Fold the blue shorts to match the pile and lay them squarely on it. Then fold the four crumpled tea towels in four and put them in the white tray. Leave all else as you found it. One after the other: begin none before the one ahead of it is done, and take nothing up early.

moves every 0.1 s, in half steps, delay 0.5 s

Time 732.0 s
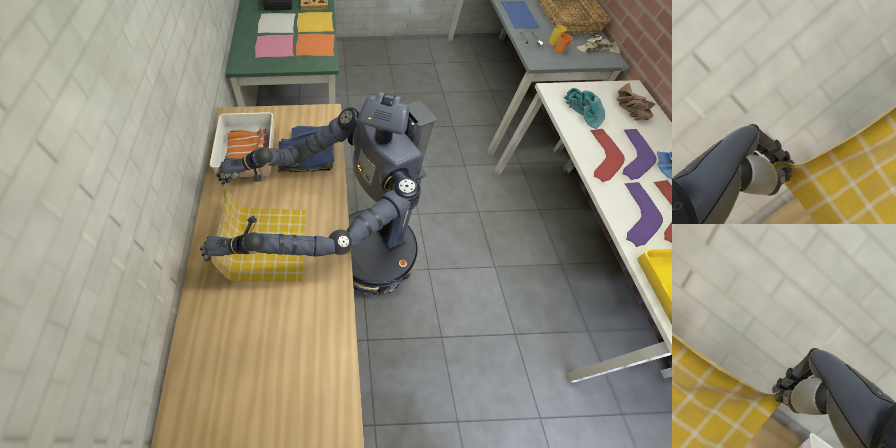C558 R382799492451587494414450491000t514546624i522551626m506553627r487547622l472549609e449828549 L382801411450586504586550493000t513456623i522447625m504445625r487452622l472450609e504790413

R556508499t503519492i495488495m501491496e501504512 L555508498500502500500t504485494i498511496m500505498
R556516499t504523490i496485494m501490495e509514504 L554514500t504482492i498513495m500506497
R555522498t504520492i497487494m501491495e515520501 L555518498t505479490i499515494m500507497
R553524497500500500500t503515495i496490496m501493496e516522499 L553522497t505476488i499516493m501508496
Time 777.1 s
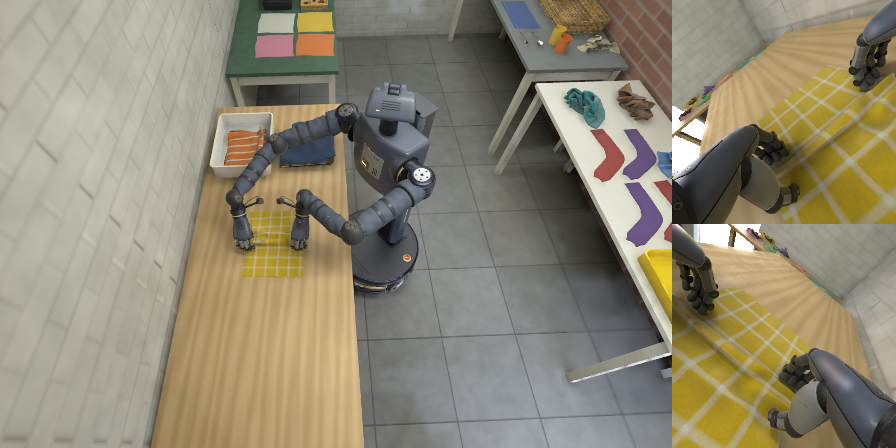C558 R405852449508600499514498401042t515518624i521575626m504575625r487574622l472576609e434792540 L455852449491600500514501599040t515481624i521426625m504425625r488425621l472424609e515782418

R498508504502500501500m500494500r500495500l500496500 Li500507498m500507499r500505500l500505500
R498508504t501508497i500491498m500494500l500496500 L501508503t500495499m500506499r500505500l500505500
Rt501507498r500496500l500496500 Lt500497500i499505499m500504500r500504500l500504500
R498510504t500503499i499494499m500497500r500497500l500496500 Lt499501502i499503500r500504500l500504500
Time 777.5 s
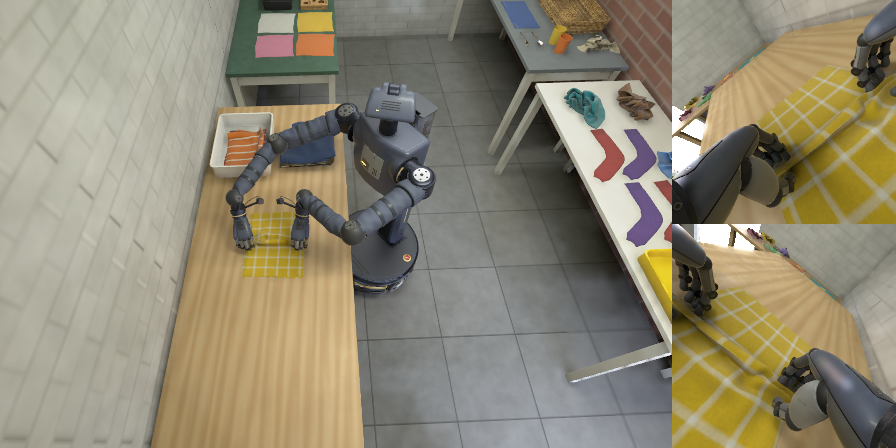C558 R405852449509600499514498401009t517543619i520564623m504569623r487569622l472571609e434793540 L455852449491600499514502599007t517456618i521437623m504430624r488431621l472428609e515782418

Rt500504499m500497500r500497500 Lt499500501i499504500
Rt501511496i500490498m500495500 Lt500495499i500507499m500504500r500503500l500503500
Rt501513495i500489497l500499500 Lt500492497i500508498r500503500
Rt501514494i500488496m500494499r500498500l500499500 Lt501487494i500511496m500506498l500502500
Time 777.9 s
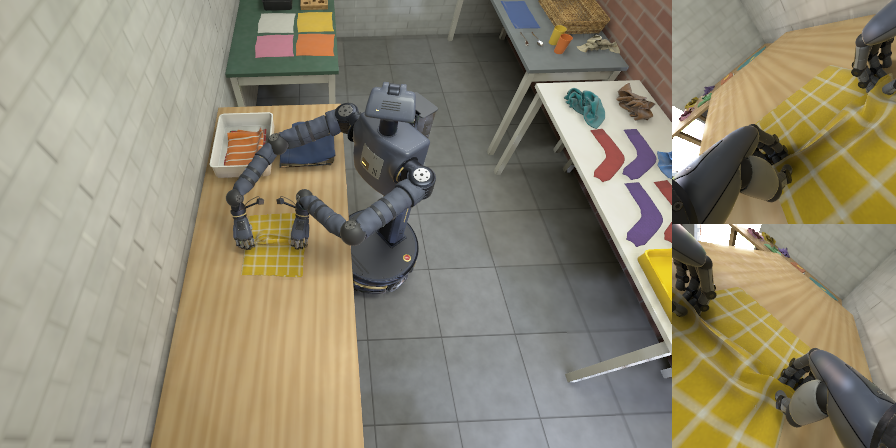C558 R405852449508600499514498401007t517543620i521563624m504565623r487564622l472566609e434793540 L455852449491600499514502599003t517454619i521438624m504436624r488436621l472434609e515782418

Rt501515494i499487496m500493499l500498500 Lt501486494i499512496m500507498r500503500l500502500
L502508501
Rm500494498r500499500
Rt501516493i500486496m500493498r500498500l500498500 L502508501t501486494i500513496m501507498r500501500l500501500
Lr500501500
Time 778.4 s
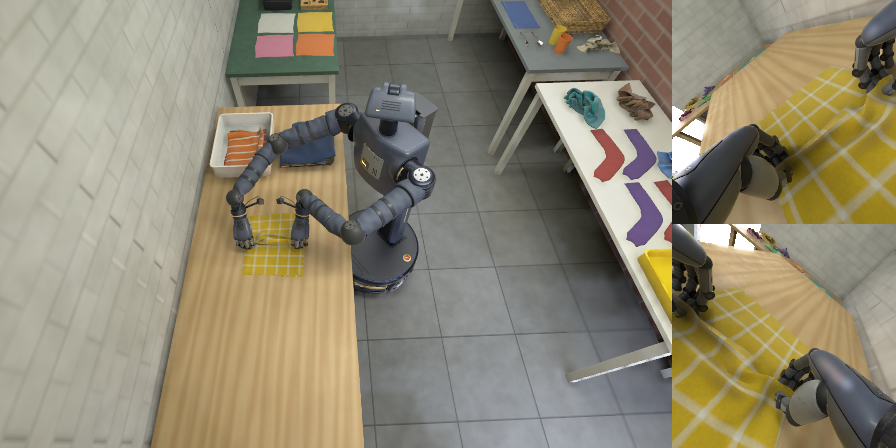C558 R405852449508600499514498401005t517543621i520563625m504563624r487560622l472562609e434793540 L455852449491600499514502599001t517454620i521439625m504437624r488441621l472439609e515782418

Ll500501500
Rt501517492i499485495m500493498r500499500 Lt501486493i499514495m500508497r500501500l500502500
Lr500501500
R496510503
hold
Rl500499500 Lt501485493
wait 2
Li499515495
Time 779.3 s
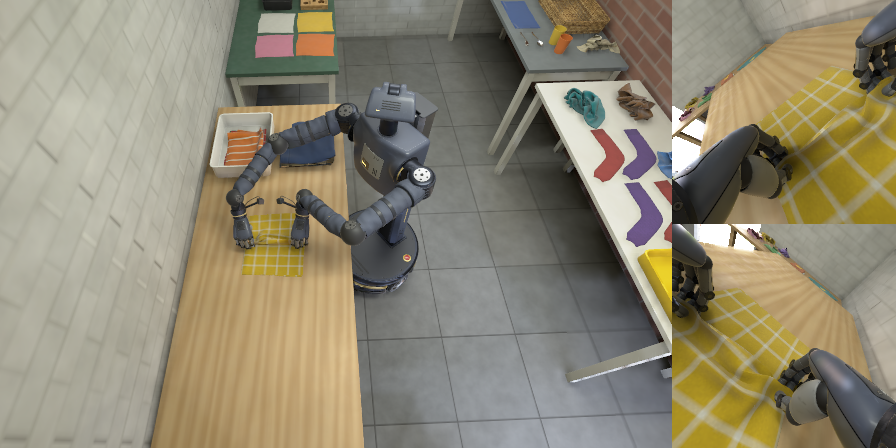C558 R405852449508600499514498401005t516543621i520562625m504562624r487558622l472560609e434792540 L455852449490600499514502599000t518453620i521439625m504438625r488443621l472441609e515782418

hold
hold
R496498504503500499500 L502496501r500501500
R496484504 L502482501
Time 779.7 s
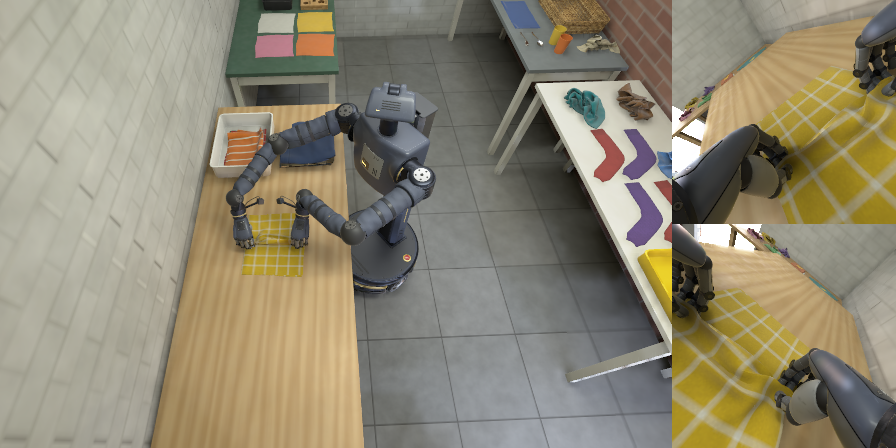C558 R405852449508600499514498401005t516543621i520562625m504562624r487558622l472559609e434792540 L455852449490600499514502599000t517453620i521439625m504438625r488443621l472441609e515782418

R497462501m501493498r500499500 L502464501t501485493m501506498
R500444500t502518492i500485495 L502446501l500501500
R500438500m501492497 L503438499501498498500m500505499
R498438499m500492497 L501440498i499516494r500501500e500462496
R498440499r500499500l501499500e493464501 L498440499t501485492
R497440501501502498500t501519492i499484495 L497440501t501484492m501505498l501501500
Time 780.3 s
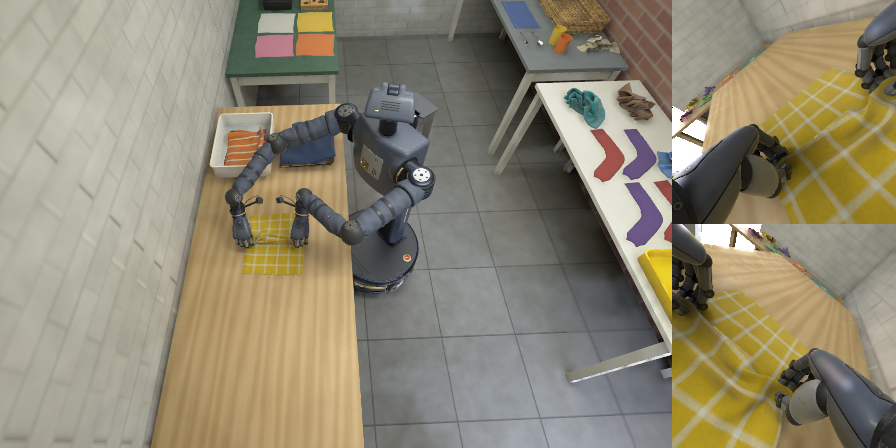C558 R404849449509600500514499401005t516543621i520562625m504562625r487558622l472559609e434791540 L455848449491600500514501599000t517453620i521439625m504441624r488444621l472441609e515780418

R499438502498502499500 L500440500497500501500e502458501
R499440502496502500500 L502442501494500499500e497446510
R499440502494500499500t502520491i499483494m501491497r500499500l500499500 L499440502494500499500i500517494m500505498e497436514
R496440503494502499500 L497440501494500499500e500430518
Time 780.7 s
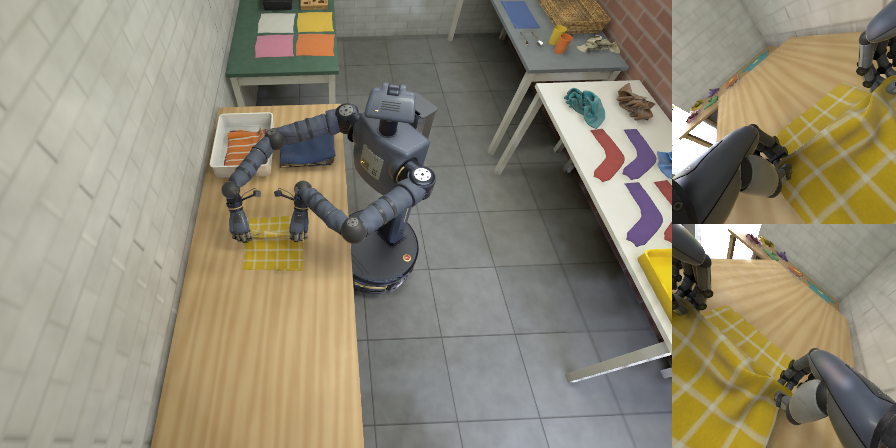C558 R404836449509600500514499401005t517542621i521562625m504562625r487557622l472559609e432784542 L455835449492600500513501599000t517453620i520438625m504442624r488444621l472442609e516772417

R496442503493502501500l500499500 L497440501494502499500e505430518
R498444504493502501500m500491496l500499500 L499444502493502501500r500501500e505434522
R499464502r500499500 L499464502496500500500e503456517
R499486502498500499500
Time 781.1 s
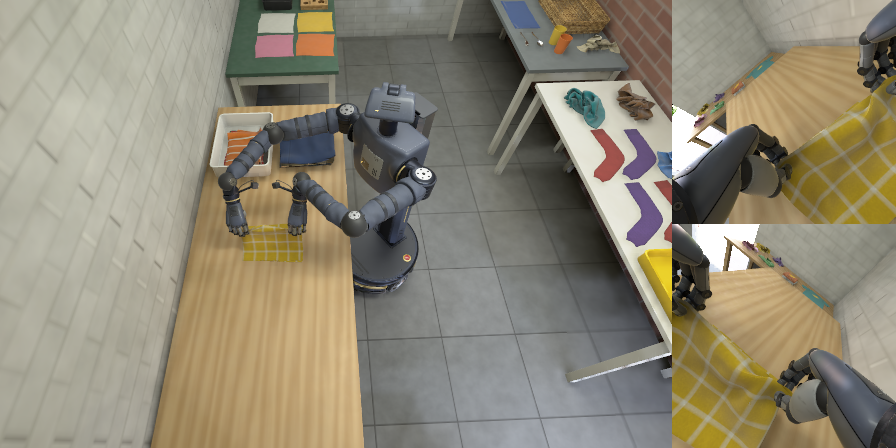C558 R404821450509600497513496401005t517543622i520562626m504562625r487556622l473558609e431778543 L454821449492600496513505599000t517453621i521439625m504442624r488445621l473443609e515761418

hold
hold
hold
hold
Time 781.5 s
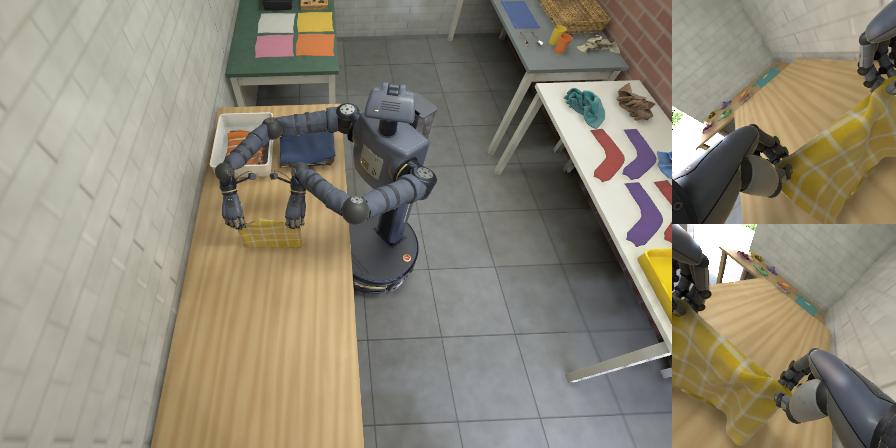C558 R404811450509599493512492401004t517543622i520562626m504561626r487555622l473557609e431774546 L454811450492599492514509599000t518453621i522439626m504443624r488446621l473443609e516748422

Rt502521490
L503500499
hold
hold
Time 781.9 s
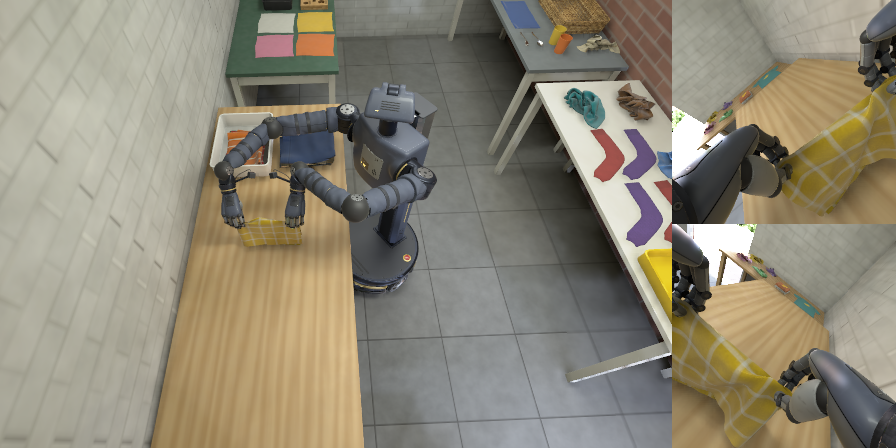C558 R403812450509599493512492401004t516543622i520562626m504561626r487554622l473557609e431774546 L454811449492599493514508599000t518453621i522439626m504443624r488446621l473443609e516748422

hold
hold
R500470504496508500500 L497472501495506502500
R498442508492514503500 L494444504492514503500
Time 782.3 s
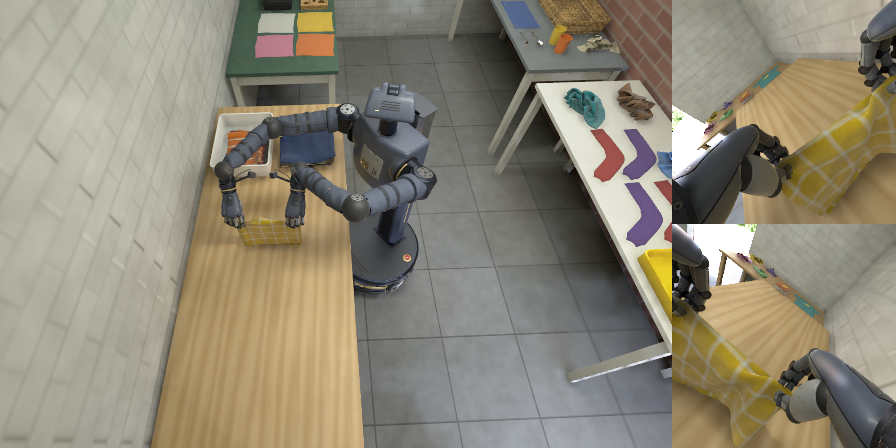C558 R403812450509599493512492401004t516543622i520562626m504561626r487554622l473557609e431774546 L454811449492599493514508599000t518453621i522439626m504443624r488446621l473443609e516748422

R496432518492518503500 L490434506492518503500
R492440525493518501500 L487442504492518503500
R486450529493518501500 L481448502493516501500
R480454530493518501500 L477452502495516502500e508472511
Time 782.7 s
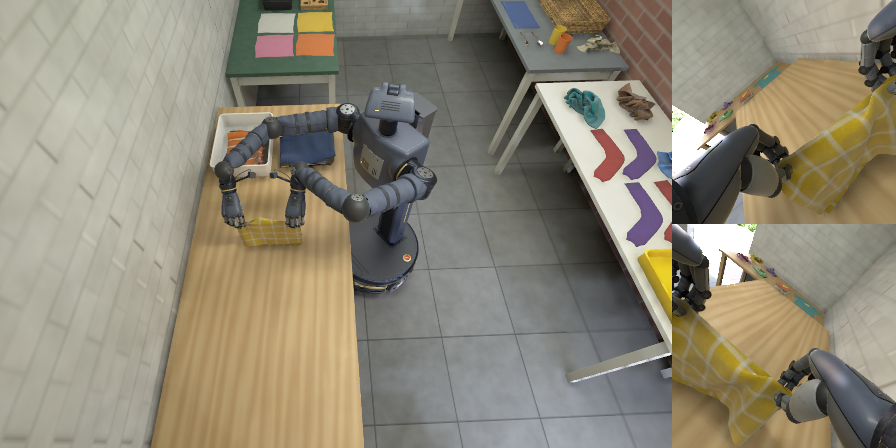C558 R403810450509599492510491401004t516543622i520562626m504561626r487554622l473557609e430774547 L454809449492599492515510598000t518453621i522439626m504443624r488446621l473443609e517747422

R480456535495518502500 L473456505495516502500e505474512
R481456538495516502500 L475458505495516502500e504478511
R482458540496516500500 L473460505495516502500
R480462539496514500500 L471462504495514502500
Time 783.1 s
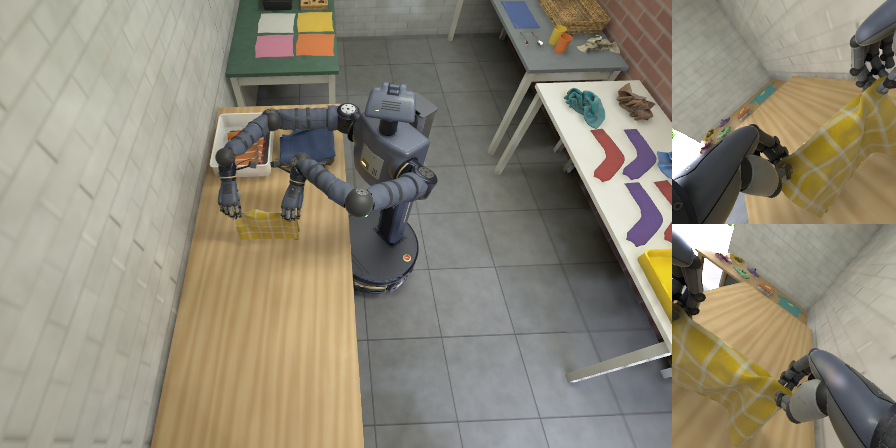C558 R401797455506599485497485401004t516543622i520562626m504562626r487554622l473557609e430769556 L451797450489599487528516595000t518453621i522439626m504443624r488446621l473443609e519740423

R481472533496512500500 L476472504496512500500
R486482524497508501500 L483480503497508501500
R494490513 L491488500
R498494504500502500500 L498496499499502502500
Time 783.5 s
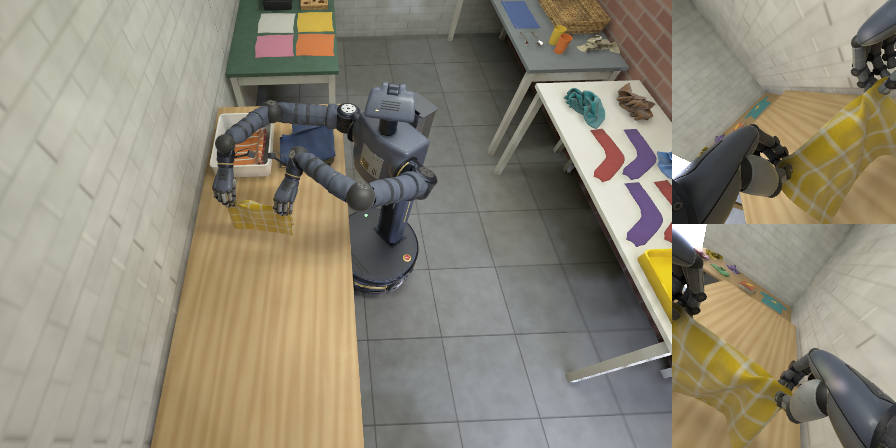C558 R396786463502598480483480403004t515543622i520562626m504562626r487554622l473557609e430766564 L444786450486598484540520590000t518453620i522439626m504443624r488446621l473443609e520736426

Re500492500
R500500500
hold
hold
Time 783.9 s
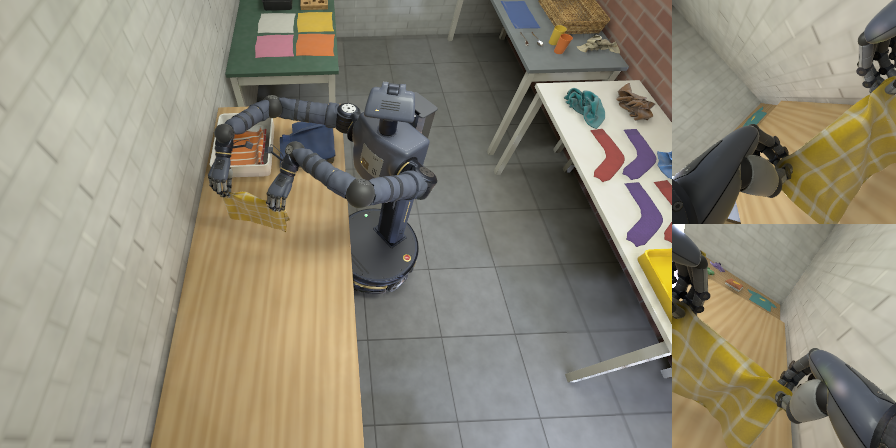C558 R394783468501598478479479405004t515543622i520562626m504562626r487554622l473557609e431765569 L441783451485597483544522587000t518453620i522439626m504443624r488446621l473443609e519734427

hold
hold
hold
hold
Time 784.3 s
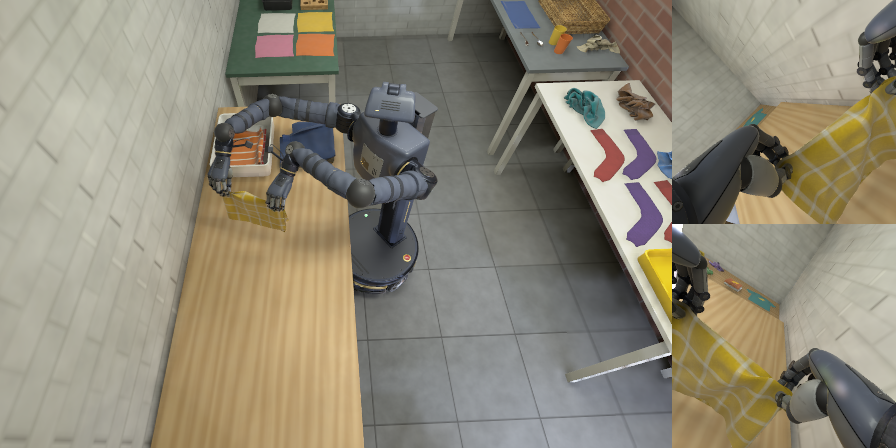C558 R394783468501598478479479405004t515543622i520562626m504562626r487554622l473557609e431764569 L441783451485597483544522587000t518453620i522439626m504443624r488446621l473443609e520734427

hold
hold
hold
hold
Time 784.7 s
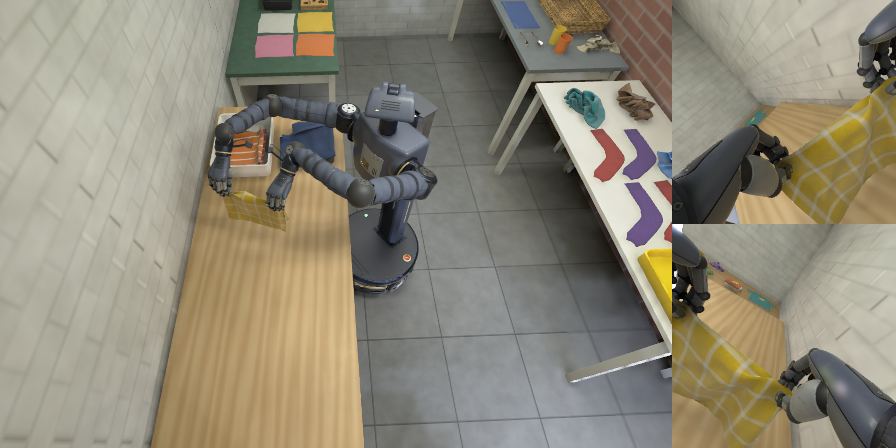C558 R394783468501598478479479405004t515543622i520562626m504562626r487554622l473557609e431764569 L441783451485597483544522587000t518453620i522439626m504443624r488446621l473443609e520734427

hold
hold
hold
hold
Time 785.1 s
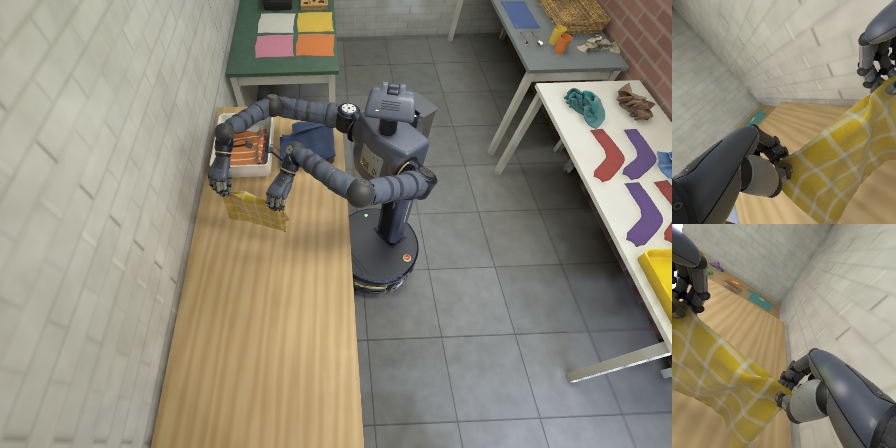C558 R394783468501598478479479405004t515543622i520562626m504562626r487554622l473557609e431764569 L441783451485597483544522587000t518453620i522439626m504443624r488446621l473443609e520734427

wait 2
B500500498
B500500492
B501500481
B502500468
R497500505 L498500504 B502500457
L497500505 B502500448
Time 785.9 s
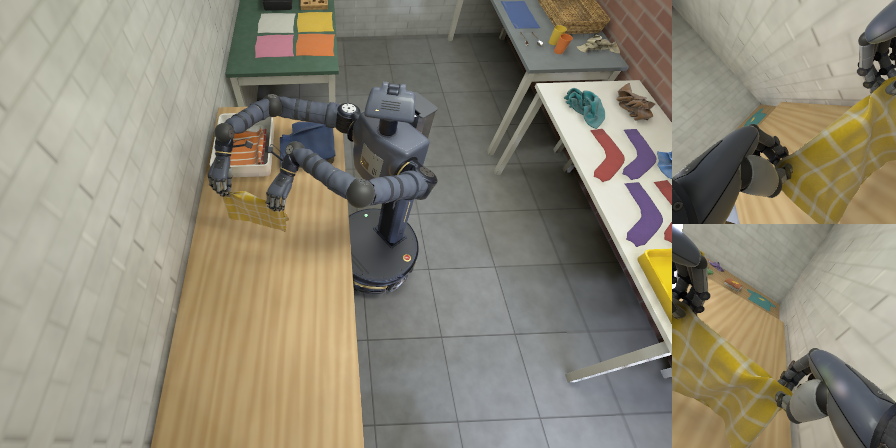C558 R394783468501598478478479405004t515543622i520562626m504562626r487554622l473557609e431764569 L441783451485597483544522587000t518453620i522439626m504443624r488446621l473443609e519734427

B503500440
R501498503 B504500432
B504500426
B503500423
